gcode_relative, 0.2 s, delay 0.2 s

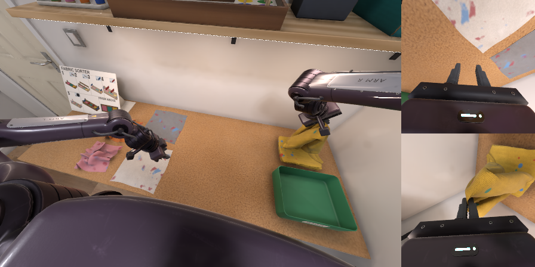R 616 -388 284, 33 -71 -62, -11 62 -78, 4. L 377 261 131, 26 -17 -95, 75 65 9, 36. Base. Camera 127 20 712, 57 15 -81, 26 -97 0

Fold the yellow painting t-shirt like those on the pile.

T1 G91 G1 X0.8 Y-21.6 Z0.1 A-0.2 B-0.1 C-1.1 S2.3
